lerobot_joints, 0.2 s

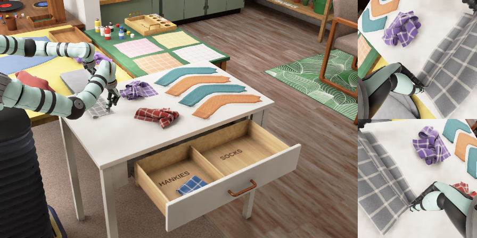R joints 59 13 -34 66 77 -118 72, 545 -54 886, -49 -7 -87, 86 13 -50, 0, tips 12 35 106, 14 44 106, 5 38 53. L joints 59 37 -48 77 91 -105 68, 543 169 885, -49 7 -87, -86 12 49, 0, tips 10 -35 105, 15 -40 105, 6 -38 53. Torso joints 289. Base. Camera -32 -1542 1853, 46 70 -55, 84 -54 2
{"right_j1.pos": 58.8, "right_j2.pos": 13.3, "right_j3.pos": -34.3, "right_j4.pos": 66.1, "right_j5.pos": 76.7, "right_j6.pos": -117.8, "right_j7.pos": 72.5, "right_grip.pos": 0, "right_thumb_x.pos": 11.6, "right_thumb_y.pos": 35.0, "right_thumb_z.pos": 105.6, "right_index_x.pos": 14.0, "right_index_y.pos": 44.4, "right_index_z.pos": 105.9, "right_middle_x.pos": 5.4, "right_middle_y.pos": 38.1, "right_middle_z.pos": 53.0, "left_j1.pos": 58.5, "left_j2.pos": 36.9, "left_j3.pos": -48.1, "left_j4.pos": 77.1, "left_j5.pos": 90.9, "left_j6.pos": -105.2, "left_j7.pos": 68.0, "left_grip.pos": 0, "left_thumb_x.pos": 9.8, "left_thumb_y.pos": -35.5, "left_thumb_z.pos": 104.7, "left_index_x.pos": 15.0, "left_index_y.pos": -40.2, "left_index_z.pos": 104.7, "left_middle_x.pos": 5.7, "left_middle_y.pos": -38.1, "left_middle_z.pos": 52.5, "t1.pos": 288.7, "forward.pos": 0.0, "left.pos": 0.0, "turn_left.pos": 0.0}

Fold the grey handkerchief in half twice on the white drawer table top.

{"right_j1.pos": 59.7, "right_j2.pos": 12.4, "right_j3.pos": -34.6, "right_j4.pos": 62.4, "right_j5.pos": 75.3, "right_j6.pos": -115.6, "right_j7.pos": 70.0, "right_grip.pos": 0, "right_thumb_x.pos": 14.5, "right_thumb_y.pos": 57.4, "right_thumb_z.pos": 97.9, "right_index_x.pos": 17.5, "right_index_y.pos": 23.8, "right_index_z.pos": 97.2, "right_middle_x.pos": 5.4, "right_middle_y.pos": 37.9, "right_middle_z.pos": 53.6, "left_j1.pos": 58.8, "left_j2.pos": 35.5, "left_j3.pos": -48.2, "left_j4.pos": 74.0, "left_j5.pos": 90.3, "left_j6.pos": -104.4, "left_j7.pos": 66.0, "left_grip.pos": 0, "left_thumb_x.pos": 14.4, "left_thumb_y.pos": -54.2, "left_thumb_z.pos": 97.0, "left_index_x.pos": 17.6, "left_index_y.pos": -22.6, "left_index_z.pos": 95.7, "left_middle_x.pos": 5.7, "left_middle_y.pos": -37.3, "left_middle_z.pos": 53.2, "t1.pos": 288.6, "forward.pos": 0.0, "left.pos": 0.1, "turn_left.pos": 0.0}
